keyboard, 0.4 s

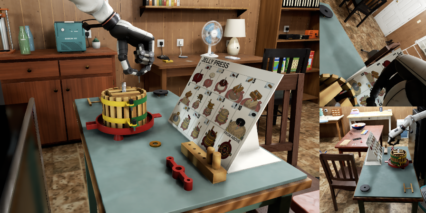R -67 188 929, 20 96 -18, 78 -5 63, 1, tips 25 49 154, 26 80 157, 9 63 91, -15 59 82, -31 59 74. Base. Camera 414, 0 31 95, 100 0 0

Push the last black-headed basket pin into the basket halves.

> a48 f4 w50 e8 x1
